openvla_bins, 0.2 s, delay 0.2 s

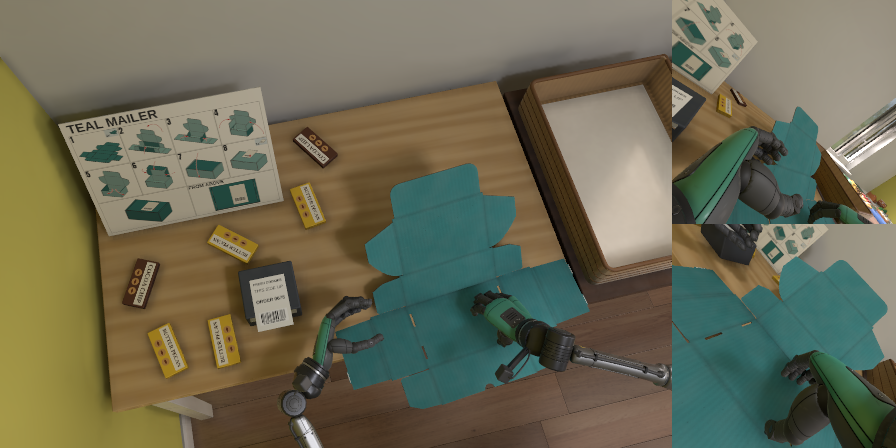R 334 222 1294, 1 34 94, -56 -77 29, 67, tips 15 8 125, 21 88 125, 4 92 125, -12 90 122, -28 95 107. L 69 193 1193, 95 -26 16, 30 90 -33, 57, tips 15 -10 125, 21 -82 126, 4 -82 125, -12 -83 122, -28 -83 109. Base. Camera 2121, 0 -37 -93

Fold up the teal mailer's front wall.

128 121 131 132 114 87 132 128 131 128 128 126 128 128 126 128 128 127 128 128 127 128 134 147 124 159 102 144 121 128 120 127 128 131 128 128 129 128 128 128 128 128 128 128 128 128 128
